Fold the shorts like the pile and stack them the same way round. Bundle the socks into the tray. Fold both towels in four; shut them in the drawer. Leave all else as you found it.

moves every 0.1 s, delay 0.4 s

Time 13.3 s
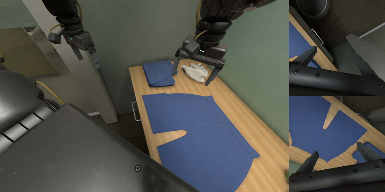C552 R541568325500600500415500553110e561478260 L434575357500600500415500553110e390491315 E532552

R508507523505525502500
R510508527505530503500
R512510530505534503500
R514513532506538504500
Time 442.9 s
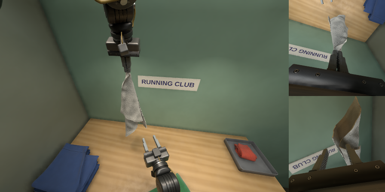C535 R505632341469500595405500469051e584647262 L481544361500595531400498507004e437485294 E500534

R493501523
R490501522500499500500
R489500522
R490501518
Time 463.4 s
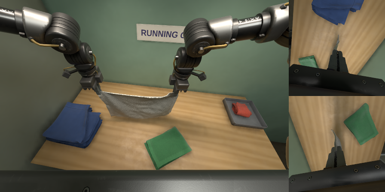C552 R539613339499600500500500400003e593522321 L440609339500600500501500600004e392511311 E500552

R500512518503500500500 L500512518e504512507
R500510518503500500500 L500510518503500500500
R500509519503500500500 L501509519504500500500
R500509520503500500500 L500509519504500500500
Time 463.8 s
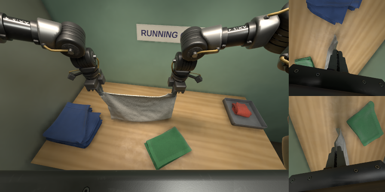C552 R539619345500600500499500400003e592526323 L440615345500600501501499600004e393518315 E500552

R500509520503500500500 L500509520503500500500
R500508521503500500500 L500508521503500500500
R500508521503500500500e492503503 L500508521503500500500
R500508520504500500500 L500508521503500500500
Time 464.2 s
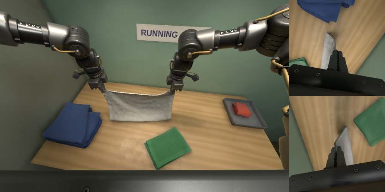C552 R539622353499600504500504400003e589529325 L440619353500600505501495600004e395521318 E500552

R500508520504500500500 L500508521504500500500
R500508520504500500500 L500508520504500500500
R500507520504500500500 L500507521504500500500
R500506520504499500500 L500507521504500500500
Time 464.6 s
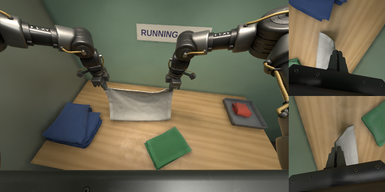C552 R539625361500600508499508400003e586531326 L440622361500600508501492600004e398524320 E500552

R500506520504500500500 L500507521504500500500e508503504
R500507520504500500500 L500507520504500500500e509505505
R500507519504500500500 L501506521504500500500e506510505
R501508518504500500500 L500508520504500500500e502517505
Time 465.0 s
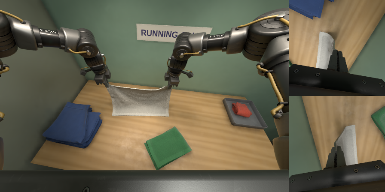C552 R539628369499599513500513401003e584534327 L440625370500599513501487599004e401528322 E500552

R500508518504500500500 L500509519504500500500
R500509517504500500500 L500510518504500500500
R500509517504500500500 L500510518504500500500
R500510516504500500500 L500511517504500500500
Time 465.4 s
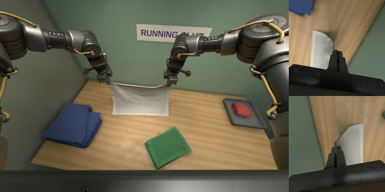C552 R539631377499598518500518402003e581537328 L440627379500598518501482598004e403532324 E500552

R500511515504500500500 L500511517504500500500
R500512515504500500500 L500512517504500500500
R500512515504500500500 L500514516504500500500
R500513515504500500500 L500514516504500500500
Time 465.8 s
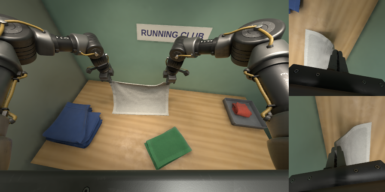C552 R539634384499597523500523403003e579540329 L440631386500597523501477597004e406536326 E500552

R500513515504500500500 L500515516504500500500
R500515514504500500500 L500515516504500500500
R500515514504500500500 L500517515504500500500
R500516513503500500500 L500517515504500500500
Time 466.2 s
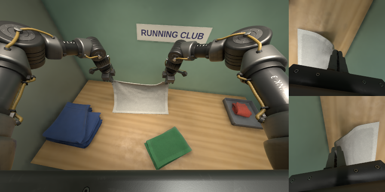C552 R539639391499596528500528404003e576545330 L440636393500596528501472596004e409542328 E500552

R500516513503500500500 L500518514504500500500e505520502
R500516512504500500500e491512501 L500518514504500500500e507522502
R500516512504500500500 L500518513503500500500
R499513510503500500500 L500515511503500500500
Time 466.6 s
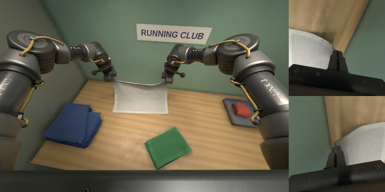C552 R539645396499595532500532405003e573551331 L440643399500595532501468595004e412548329 E500552

R500513505502500500500 L500514506
R500506503 L501506504
L500502502501500500500
hold
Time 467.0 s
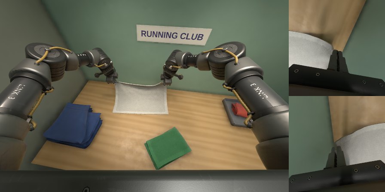C552 R539653401500593536500536407003e570557331 L440651404500593536501464593004e416557330 E500551

hold
R500500500
hold
hold
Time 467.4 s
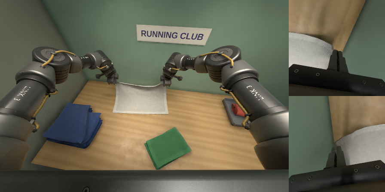C552 R539654402499593537500537407003e569559331 L440652406500593537501463593004e416559330 E500552

R501500500
hold
hold
R500501500
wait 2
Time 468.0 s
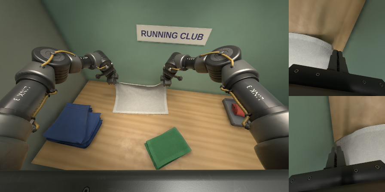C552 R539654402499593537500537407003e570559331 L440652406500593537501463593004e416559330 E500552

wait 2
R502503499502500500500 L500504497501500500500
R503507497503500500500 L500507494503500500500
R505510493504500500500e516509498 L499509490504500500500e481506497
R504510490505500500500e519509498 L499508486505500500500e477506495
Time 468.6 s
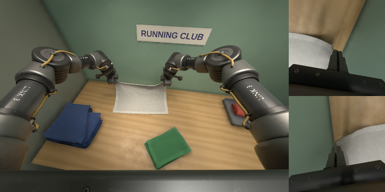C552 R539654402499593537500537407003e570559331 L440652406500593537501463593004e416559330 E500552

R503508487505500500500 L499507483505500500500e475505493
R500506485505500500500 L499504481505500500500e476502493
R500506482505501500500 L499504480505500500500e478499493
R500506481506500500500 L500504480506500500500
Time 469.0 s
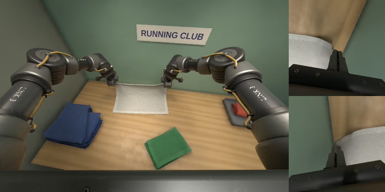C552 R541656400500591542500542409003e575560330 L440654402500591542501458591004e410560328 E500552

R500505482506500500500 L501504481506500500500
R500507483505500500500 L501506481505500500500
R500508484505500500500 L500507482505500500500
R500509484506500500500 L499509482505500500500
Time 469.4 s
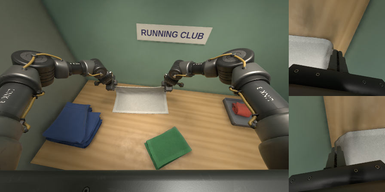C552 R541657393500587549500549413003e582560330 L440655395500587549501451587003e402559326 E500552

R500509484506500500500 L499509483506500500500
R500509484506500500500 L500509483506500499500
R500510484505500500500 L500511483506500500500
R500509485505500500500e510515495 L500511483505500500500
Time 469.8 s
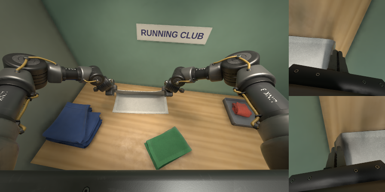C552 R540660386500583555500555417003e586563328 L440657387500583555501445583003e396562324 E500552

R500509485505500500500e510517494 L500511483505500500500
R501510484506500500500 L500511483505500500500e489517491
R500510484505500500500 L500511484505500500500e488519490
R500510484504500500500 L500512484504500500500e491516492
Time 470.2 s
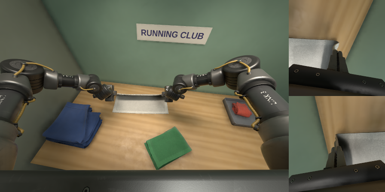C552 R540663380500579561500561421003e589567327 L440661380500579562501438579003e392566321 E500552

R500510484504500500500 L499512484504500500500
R501510484504500500500e506515495 L500512484504500500500e494514492
R501510484504500500500e508518493 L501512484504500500500e490518489
R500510484504500500500e506516494 L500512485504500500500e492517490
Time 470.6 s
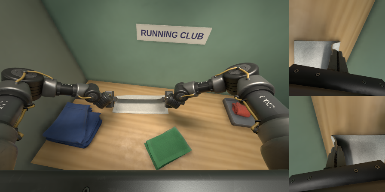C552 R540667374500575567500567425003e591572325 L440666374500575566500434575003e388572318 E500552

R500508488 L500510488504500500500e495512493
R500506491502500500500 L500508491e497509495
R500504495502500500500 L500506495e497506496
hold
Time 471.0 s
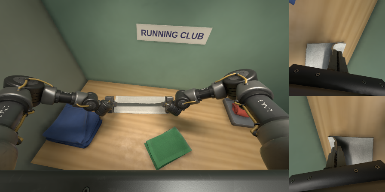C552 R540671367500571571500571429003e594578323 L440670367500571570500430571003e385579314 E500552

hold
hold
R500501500
hold
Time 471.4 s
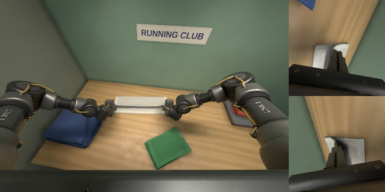C552 R541673365500569572500572431003e594580323 L440672365500570572500428570003e384582313 E500552

L500501499
R500502498e503504498 L500503498
R500504495e505507496 L500505496e498507496
R500506492501500500500e506509495 L500507494501500500500e496510494
R500506490e503508496 L500508492e496511493
R500507488501500500500 L499509491e498511494
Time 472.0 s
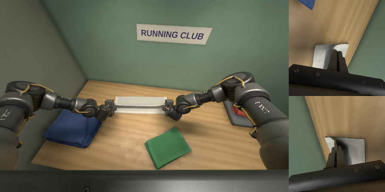C552 R540673365500569572500572431003e594580322 L440673365500570572500428570003e384582313 E500552

R499506489 L500508492501500500500e498509495
R499505492501500500500 L500507493e498508495
R500505494 L500505495501501500500e498506496
L500502498
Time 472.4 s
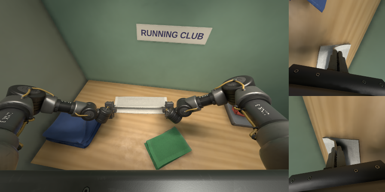C552 R541675361500569573500573431003e595583321 L440675362500569572500428569003e383586310 E500552

hold
hold
hold
R500500498 L500501498500500500496
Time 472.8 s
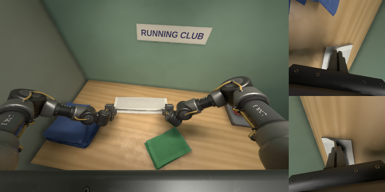C552 R540676358500568573500573432003e594584321 L440677360500568573501427568003e382588309 E500552

R500500497500500500527 L500500496500500500527
R500497499 L500497499
R500493502500500500529 L500493502500500500528
R500494498 L500494498
R500498489500500500504 L500497489
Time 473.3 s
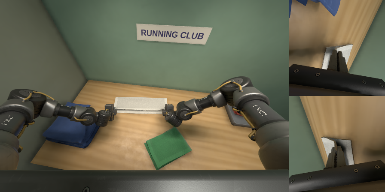C552 R540676358500568573500573432003e595584321 L440677359501568573501427568005e382588309 E500552

R500500482 L500500482e496503495
R499499479 L499500480500500500503e494506492
R500499480499500500500 L499499480499500500500e493505492
R500498481497500500503 L500497482498500500500
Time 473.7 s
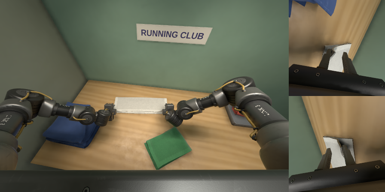C552 R540674356500568573500573432034e596584320 L440675357501569573501427569033e381587308 E500552

R499494483495500500500 L501494484496500500500
R499491484494500500500 L501491484495500500504
R500489487495500500500e518540467 L501488486494500500500
R500488490496500500500e506544467 L501488489494500500500
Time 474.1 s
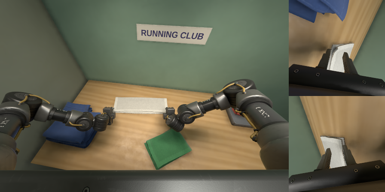C552 R540673349500569572500572431037e600587318 L440674350501569572501428569036e378589305 E500552

R500490494497500500500e501541468 L498491494
R501496498498501500503e504534470
R501500501e507522474
Re509517478
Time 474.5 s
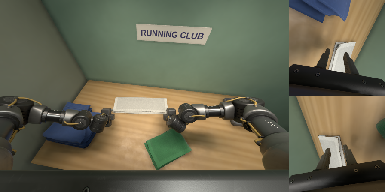C552 R539668343499575567500567425037e607603305 L440669344501575566501434575040e373590300 E500552

R500501500501500500500e509512480 L501501500
R500500499e509509482
Re508507485
Re507504488
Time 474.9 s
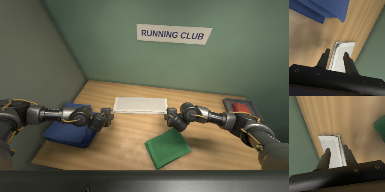C552 R540668342500576565499565424037e609614294 L440668344501576566501434576040e372591299 E500552

Re506503489
Re505503490
Re504502492
R499499500e502503493 L500501500500500500503
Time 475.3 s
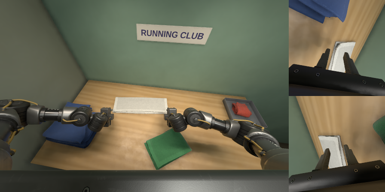C552 R540668342500576565499565424040e612618286 L440668344501576566501434576040e372591299 E500552

R489493502500498500500e489518483 L503499500498500499500
R484488503498498501500e470539465 L504496499496500499500
R497491500495500500504e457550446 L501493499494500500500e506507501
R511493499493501499500e442548440 L497491499492500501500e509504506
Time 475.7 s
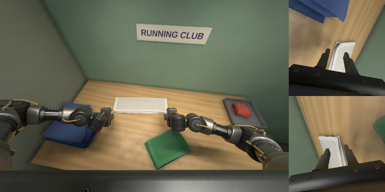C552 R540668342500576565499565424040e613620282 L440668344500576566501434576040e372591299 E500552

R512492499490501499506e423541447 L497488500490500501504
R506488500488501499500e416528469 L498487502488499501500
R502487502488501499500e428512494 L498487503487499501500e514474525
R500486504489501499500e445502512 L499487504487499501500e512467525
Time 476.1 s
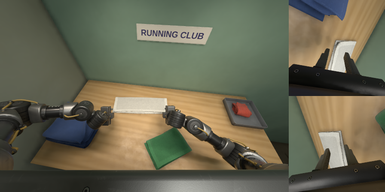C552 R539664343499580560500560420044e596639262 L440665343501580560501440580043e374593300 E500552

R500485506489501499504e458496521 L500486505487500501503e510464522
R500486505490500500500e470495524 L501487505489500500500e508469517
R500488505492500500500e481494522 L500489504491500500500e505476512
R499493503495500500500e490496515 L500494502e504485507
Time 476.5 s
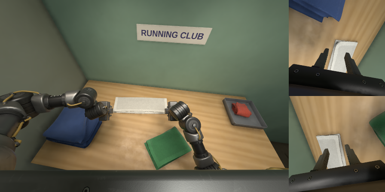C552 R541659343499589546500546411046e565647254 L440660344501589546500454589047e380584309 E500552

Re496497507 L500498501
R500500500 L500500500499500500500
hold
hold
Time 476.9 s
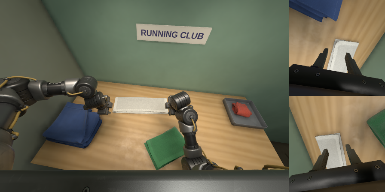C552 R540654345499594535500535406050e555644262 L440655346500594535501465594050e381574314 E500552

R501499505502497498500 L503497500499503501500
R501497511504494497500 L505493500497506501503e503486506
R503494517506491495500 L508487500496510501500e505477508
R504493520507489493500 L510483500494513502504e507472510
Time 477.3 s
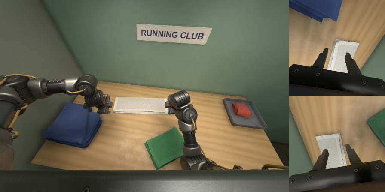C552 R540654345499594535500535406050e555644262 L440655346500594534501466594050e382573314 E500552

R504491522508487491500 L512480499493514503500e511468512
R504492522509486491500 L512480499493514503500e514466512
R504491522509486491500 L511480498493514503500e514467510
R504492521508487491500 L511480498493514502503e514468508
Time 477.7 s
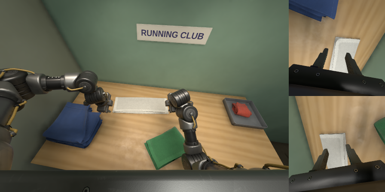C552 R541652351501591541513541410050e558644266 L443650346503596529513471595054e384566317 E500552

R504490522509487492500 L511480499493513502500e514472507
R504491522509486492500 L511481498493514503500e517474507
R504491522509486491500 L512481498493514503500e515477506
R504491522509487491500 L512480499493514503503e516474505
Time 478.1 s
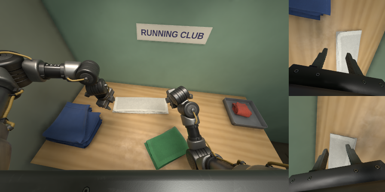C552 R543648359504585552535548419050e565642271 L447641345504598519533481593057e389552321 E500552

R505492522508487492500 L512480499493513502500e517475504
R504492521508487492500 L511481499493513502500e517475503
R503493518507489493500 L509484498495511502500
R502495513505492495500 L506489499496508502500
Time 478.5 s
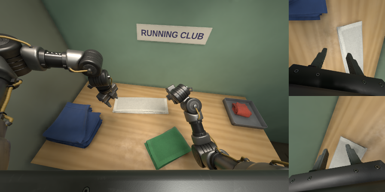C552 R544644369503578563555551434050e573639275 L452633345502600509551491586060e396542323 E500552

R501498506 L504495499498505501500
R500499502501498499500 L501498500499502500500
hold
hold
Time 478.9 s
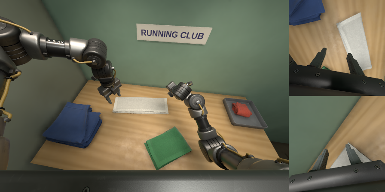C552 R546641376501571570569550448050e580636280 L455626344500600501563499577060e402534324 E500552

hold
Re504497502
Re507494506
Re507493510
